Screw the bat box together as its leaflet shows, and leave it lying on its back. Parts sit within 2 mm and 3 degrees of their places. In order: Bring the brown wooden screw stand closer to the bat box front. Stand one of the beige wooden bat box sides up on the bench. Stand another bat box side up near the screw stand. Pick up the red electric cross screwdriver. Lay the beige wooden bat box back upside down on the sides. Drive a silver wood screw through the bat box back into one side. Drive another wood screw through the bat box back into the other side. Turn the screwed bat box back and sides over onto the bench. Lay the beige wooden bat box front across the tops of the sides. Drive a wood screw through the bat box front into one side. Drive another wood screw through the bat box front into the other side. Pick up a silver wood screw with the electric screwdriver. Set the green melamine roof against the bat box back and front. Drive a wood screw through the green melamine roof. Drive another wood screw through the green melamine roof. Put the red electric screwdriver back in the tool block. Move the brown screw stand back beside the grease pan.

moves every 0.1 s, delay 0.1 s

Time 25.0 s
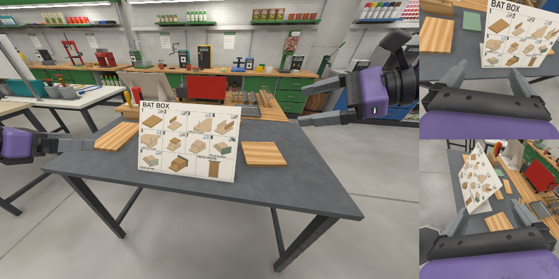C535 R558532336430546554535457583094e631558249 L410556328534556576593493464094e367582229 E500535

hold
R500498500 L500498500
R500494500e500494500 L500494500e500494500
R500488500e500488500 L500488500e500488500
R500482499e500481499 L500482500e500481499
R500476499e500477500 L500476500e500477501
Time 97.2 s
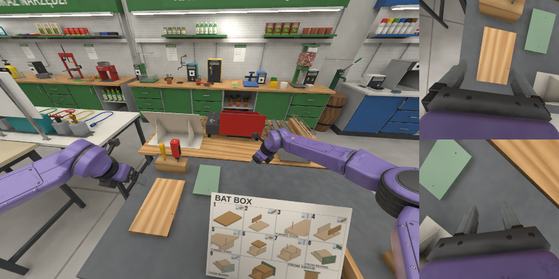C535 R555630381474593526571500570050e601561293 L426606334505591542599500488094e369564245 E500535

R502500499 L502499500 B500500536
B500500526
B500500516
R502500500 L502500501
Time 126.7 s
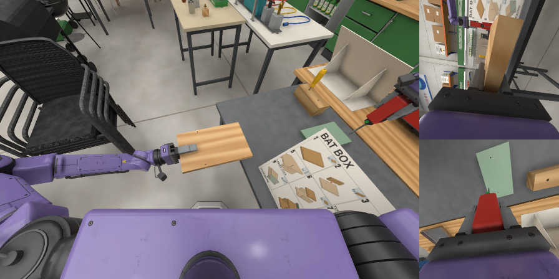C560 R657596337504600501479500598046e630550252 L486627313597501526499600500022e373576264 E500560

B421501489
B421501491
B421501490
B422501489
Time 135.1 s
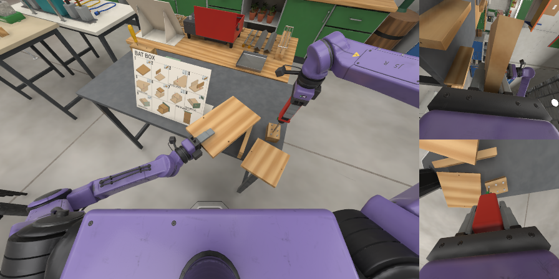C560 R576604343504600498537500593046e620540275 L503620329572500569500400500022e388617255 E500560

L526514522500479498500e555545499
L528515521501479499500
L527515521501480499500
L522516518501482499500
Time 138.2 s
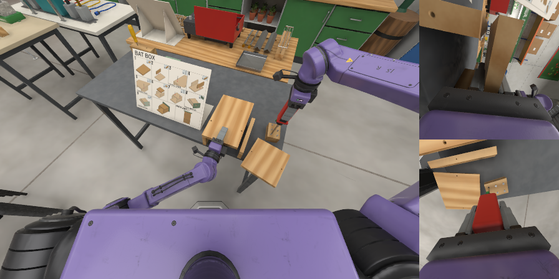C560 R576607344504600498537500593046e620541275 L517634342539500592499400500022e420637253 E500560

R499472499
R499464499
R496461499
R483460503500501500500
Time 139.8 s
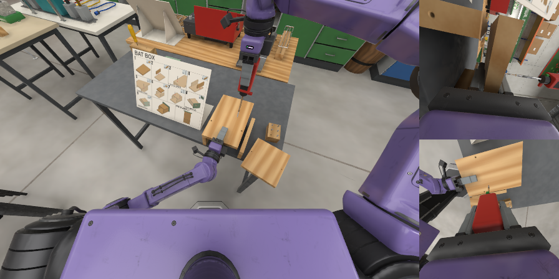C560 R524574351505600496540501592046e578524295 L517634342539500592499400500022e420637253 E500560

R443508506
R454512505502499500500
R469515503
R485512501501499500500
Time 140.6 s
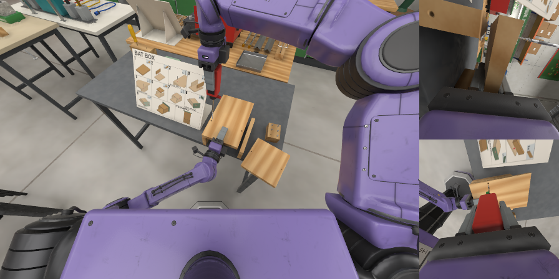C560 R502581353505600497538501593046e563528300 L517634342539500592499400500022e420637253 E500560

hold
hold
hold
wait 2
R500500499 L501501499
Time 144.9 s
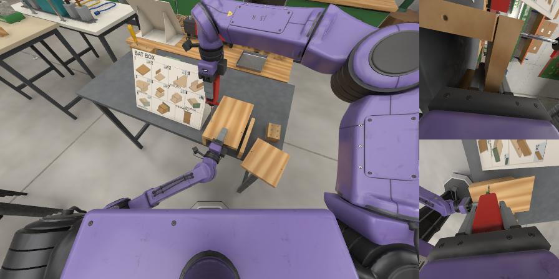C560 R501590354504600498538500593046e565532302 L517637342540500592500400500022e421637253 E500560

hold
hold
hold
R500501499
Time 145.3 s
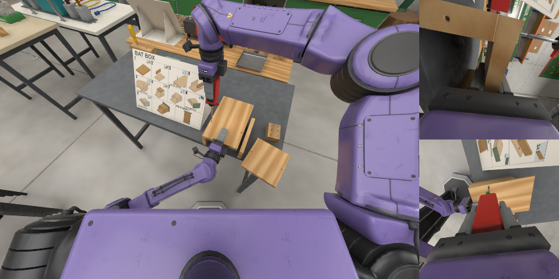C560 R501590354504600498538500593046e565532303 L517637342540500592500400500022e421637253 E500560

R499503499
R500505499
R500504499 L499499500
R500505500
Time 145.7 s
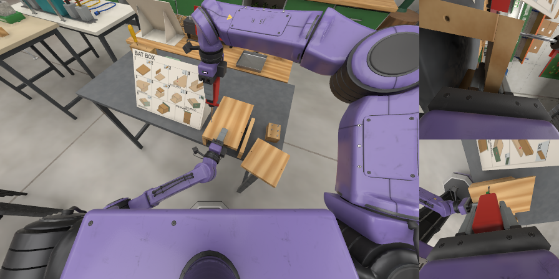C560 R501592354504600498538500593046e565532303 L517637342540500592500400500022e421637253 E500560

R500506500
R500507501499500499500 L500499501
L500499501
R500508501
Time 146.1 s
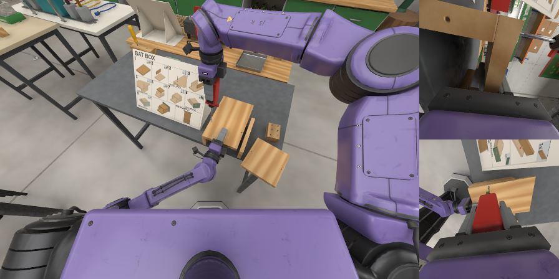C560 R501592354504600498537500593046e565533304 L517637343540500592500400500022e421637254 E500560

hold
hold
R500508501
hold
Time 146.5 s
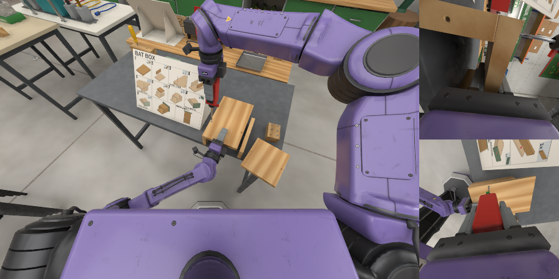C560 R501592354505600498537500593046e564533304 L517637343540500592500400500022e421637254 E500560

hold
hold
hold
hold
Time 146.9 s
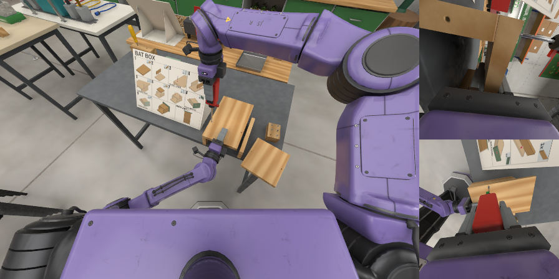C560 R501593354505600498537500593046e564533304 L517637342540500592500400500022e421637254 E500560

hold
hold
hold
R500510501
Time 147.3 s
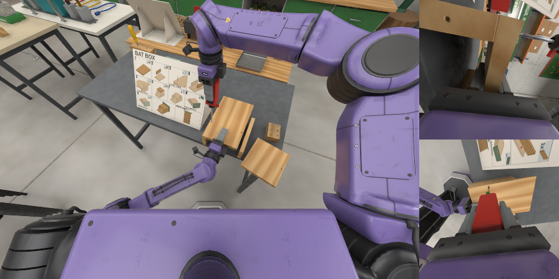C560 R501593354505600498537500593046e564533304 L517637342540500592500400500022e421637254 E500560

R500513502 L500499502
R500514502
R500514502
hold
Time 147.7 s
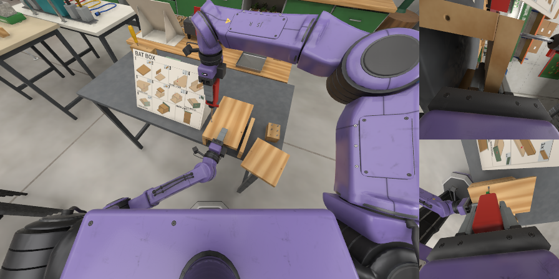C560 R501593355505600498537500593046e564534305 L517637343540499592500400500022e421637255 E500560

R500514502
hold
R501514502
hold
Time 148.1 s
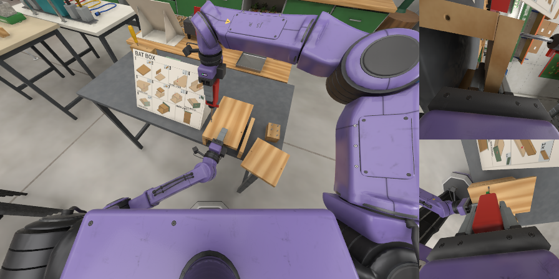C560 R501593355505600498537500593046e564534305 L517637343540500592500400500022e421637254 E500560

R500514502
R500514502
R500514502
hold
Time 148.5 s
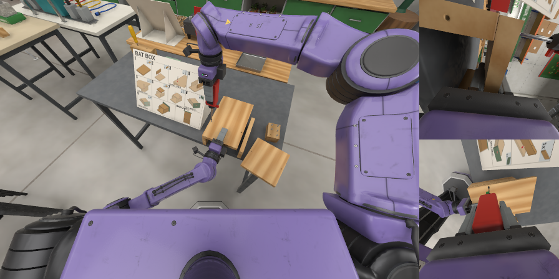C560 R501594355505600498537500593046e564534305 L517637343540500592500400500022e421637254 E500560

hold
R500514502
hold
hold
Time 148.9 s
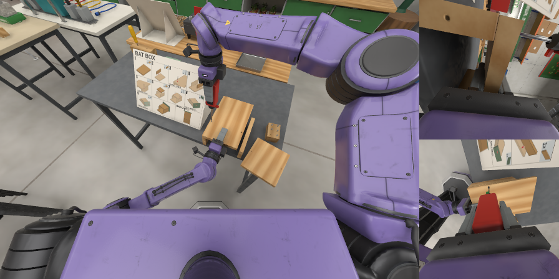C560 R501594355505600498537500593046e564534305 L517637343540500592500400500022e421637254 E500560

hold
R501513502
R501513502
hold
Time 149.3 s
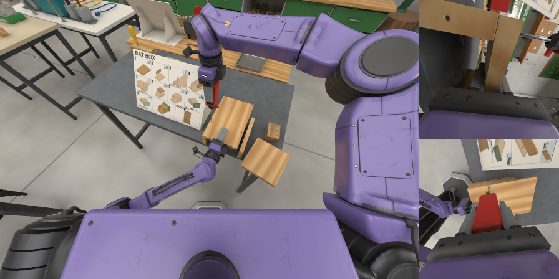C560 R501594355505600498537500593046e565534305 L517637343540500592500400500022e421637254 E500560

R500513502
R500513502
hold
R500513502
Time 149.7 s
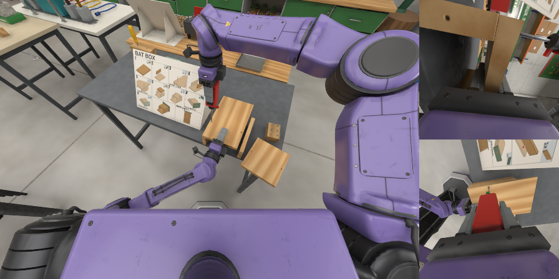C560 R501595355505600498537500593046e564534305 L517637343540500592500400500022e421637254 E500560

hold
R501513502
hold
R501513502
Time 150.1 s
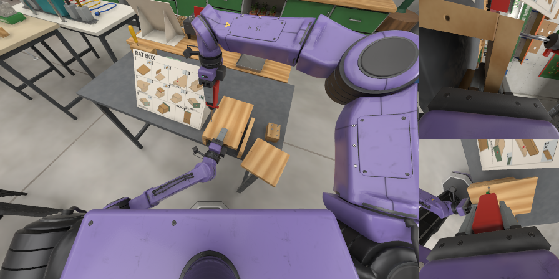C560 R501595355505600498537500593046e565534305 L517637343540499592500400500022e421637254 E500560

R500513502
hold
R500513502
hold
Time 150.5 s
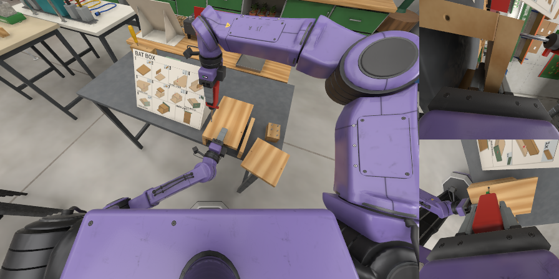C560 R501595355505600498537500593046e565534305 L517637343540499592500400500022e421637254 E500560

hold
hold
hold
hold
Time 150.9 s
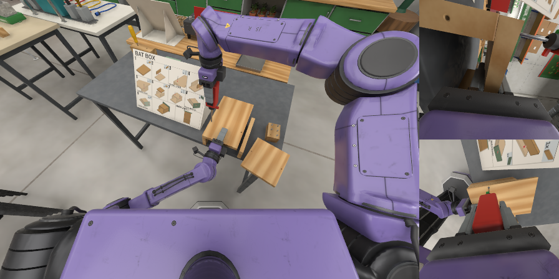C560 R501596355505600498536500593046e565535305 L517637343540500592500400500022e421637254 E500560

R500505501 L500500501
R500499500 L500500500
R500498500
L500499500
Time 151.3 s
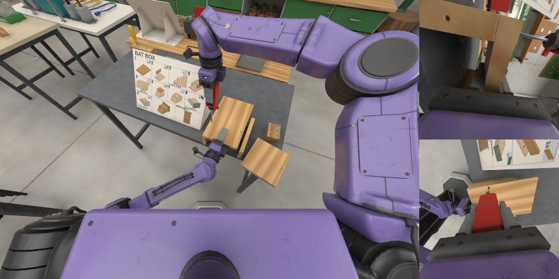C560 R501596354505600498537501593046e565534304 L517637342540500592500400500022e421637253 E500560

R500499499
hold
hold
hold
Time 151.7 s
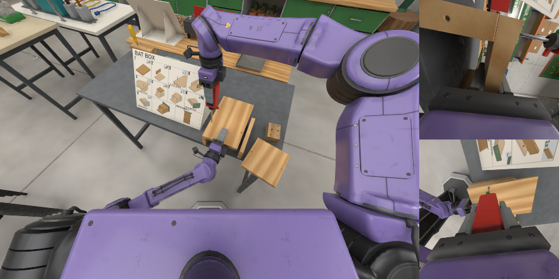C560 R501596354505600498538500593046e565534304 L517637342540500592500400500022e421637253 E500560

hold
R500506500 L500499501501501499500
R500513501 L499499501
R500515502
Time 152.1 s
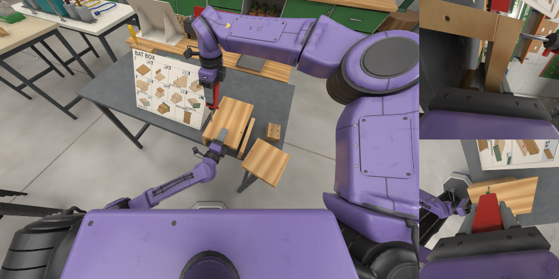C560 R501596354505600498537500593046e565534305 L517637343541500591500400500022e420637254 E500560

hold
L500499503501500499500
hold
hold
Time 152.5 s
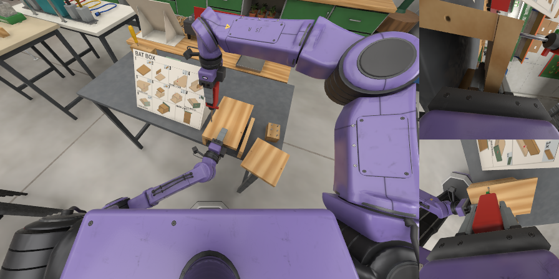C560 R501596355505600498537500593046e565535305 L517637343541500591500400500022e420637255 E500560

R501515502
hold
hold
R500515502
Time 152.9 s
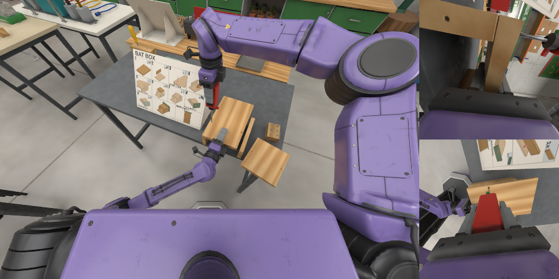C560 R501596355505600498536500593046e565535305 L517637343541500591500400500022e420637255 E500560

hold
hold
hold
R501515502
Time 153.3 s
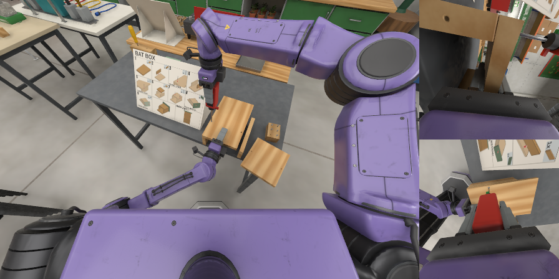C560 R501596355505600498536500593046e565535305 L517637343541500591500400500022e420637255 E500560

L500500502
hold
hold
hold
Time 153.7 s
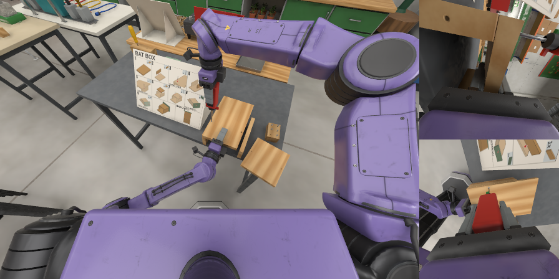C560 R501597355505600498536500593046e565535305 L517637343541500591500400500022e420637255 E500560

hold
R500514502
hold
hold
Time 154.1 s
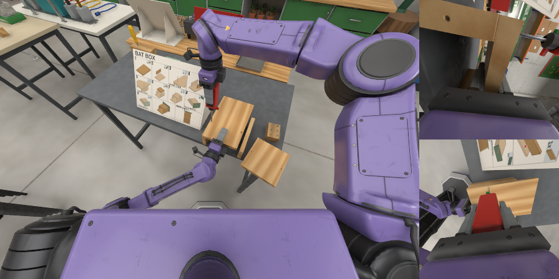C560 R501597355505600498536500593046e565535305 L517637343541500591500400500022e420637255 E500560

R501514502
hold
R501514502
hold
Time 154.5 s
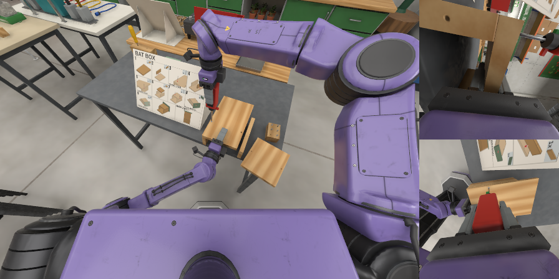C560 R501597355505600498536500593046e565535305 L517637343541500591500400500022e420637255 E500560

hold
hold
R500514502
hold
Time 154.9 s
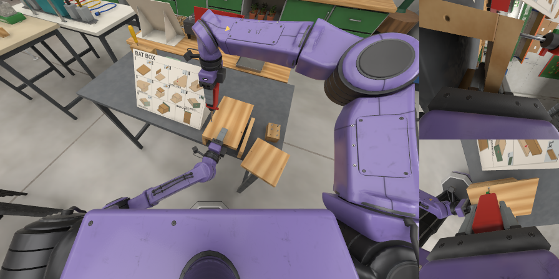C560 R501597355505600498536500593046e565535305 L517637343541500591500400500022e420637255 E500560

hold
R501514502
hold
R501514502
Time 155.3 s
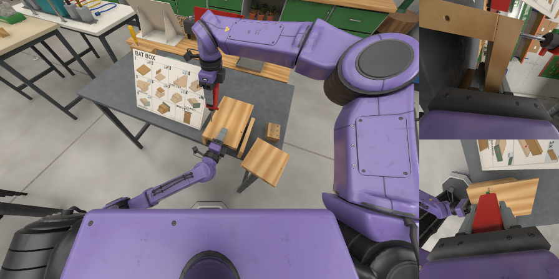C560 R501598355505600498536500593046e565535306 L517637343541500591500400500022e420637255 E500560

hold
hold
R500514502
hold
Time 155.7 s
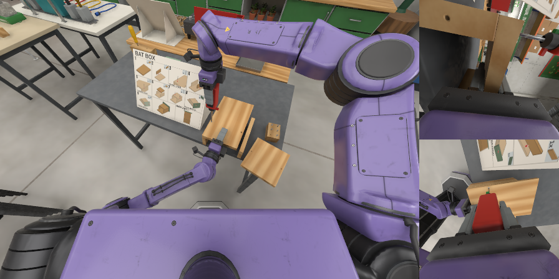C560 R501598355505600498536500593046e565535306 L517637343541500591499400500022e420637255 E500560

hold
R501514502
hold
hold
hold
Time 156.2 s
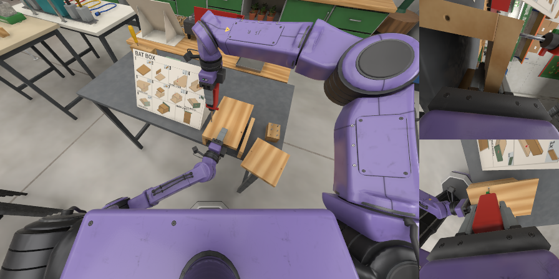C560 R501598355505600498535500594046e565535306 L517637343541500591500400500022e420637255 E500560

hold
hold
hold
hold
hold
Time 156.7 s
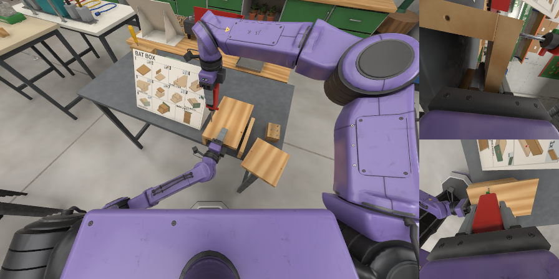C560 R501598355505600498536500593046e565535306 L517637343541500591500400500022e420637255 E500560

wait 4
R501511502
R501507501 L500500501
R500503500
R500498500
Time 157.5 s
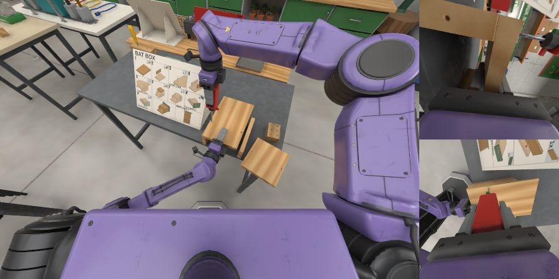C560 R501598354504600498536500593046e565535305 L517637342541500591500400500022e420637254 E500560

R500487499 L499499500
R503475499500501501500 L499498500
R514469496501501507500 L499492500
R528471493502501512500 L501487499
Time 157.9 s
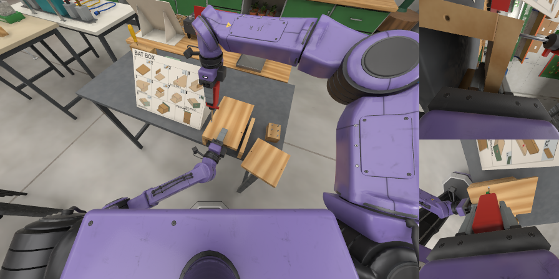C560 R502592353504600498538501593046e568532302 L517637342541500591500400500022e420637253 E500560

R544474491502501513500 L508486497
R554476490501501510500 L517491494503500499500
R560480490501501506500 L520496492
R561486490 L517498492502499498500
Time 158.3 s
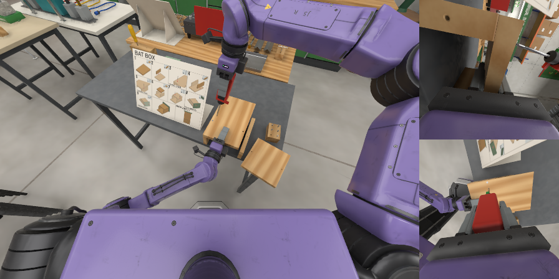C560 R517584351489599500539504592046e589531296 L520634341541499591499400500022e423638254 E500560

R562494492500500499500 L511498494e514504495
R563501493499499497500 L507498496
R564508496498499496500
R563513497498499495500 L501499499502500500500
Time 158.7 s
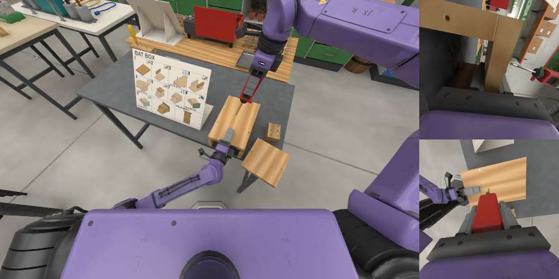C560 R539582349489599500539504592046e604533287 L524634339540499592498400500022e427639253 E500560

R562519500499500493500
R561524501499500492500
R559529502499500492500
R556532502499499493500
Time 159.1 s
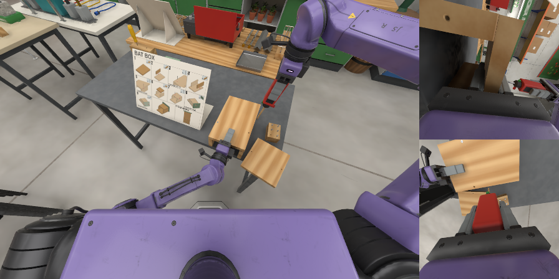C560 R561589349497600499539502592046e613536281 L524634339540499592498400500022e427639252 E500560

R546535502499499494500
R535534502499499495500
R520524501499500496500
hold
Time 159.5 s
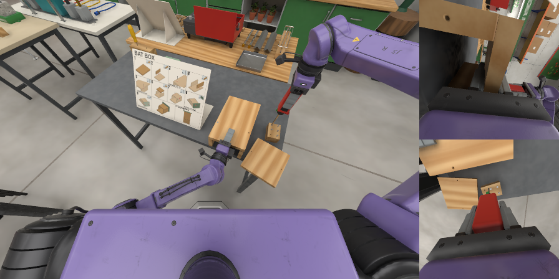C560 R577602351503600498538501593046e616541279 L524634339540499592498400500022e427639252 E500560

hold
hold
L500497499
hold
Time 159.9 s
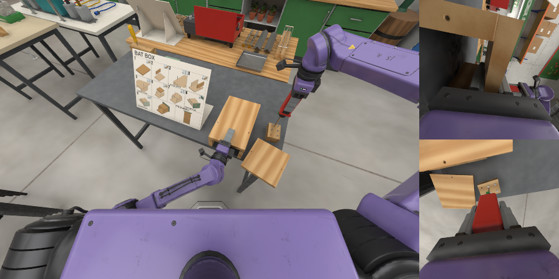C560 R578603351505600498538501593046e617541279 L524634339540499592498400500022e427639252 E500560

R500499499
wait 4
L500497499
hold
hold
hold
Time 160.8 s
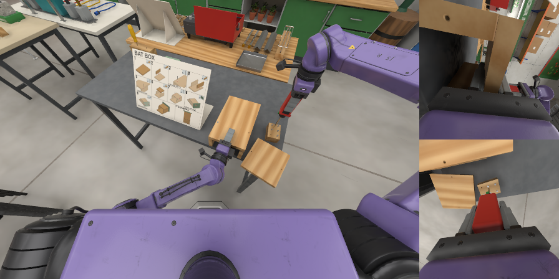C560 R578603351505600497538501593046e617541279 L525633339540499592498400500022e427639252 E500560

R498502498 L499502499502500500500
R498506498501500501500 L499505499502500501500
R498509498 L499506499
R499509499 L500504499
R499508499 L500502499502500500500
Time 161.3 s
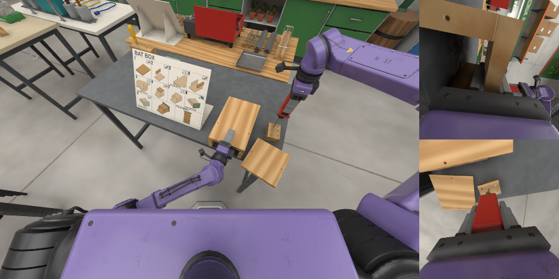C560 R578606351504600498538500593046e617542279 L524636339540500592499400500022e427639252 E500560

R499507499 L500502499
R499506499 L499501500
L500501500
hold
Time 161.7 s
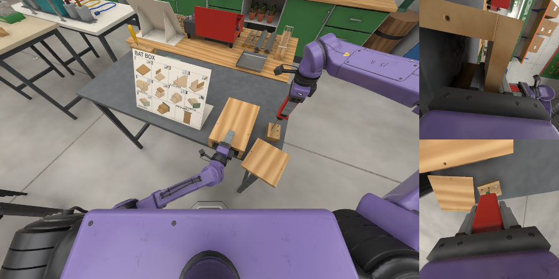C560 R578608351504600498538500593046e617543280 L525637339540499592500400499022e427639253 E500560

R501503500 L500500500
R501499500
R501492500
R500483500
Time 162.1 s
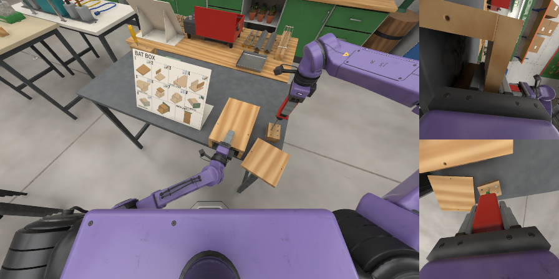C560 R578607351504600498538500593046e618543279 L525637339540500592500400500022e427639253 E500560

R499473500
R499465499
R496461498
R481464489500498499500
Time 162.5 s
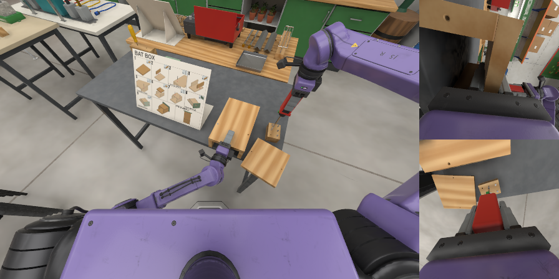C560 R578598351504600498538500593046e616539278 L525637339540500592500400500022e427639253 E500560

R463470480500497499500
R451470474
R448466476
R446467479
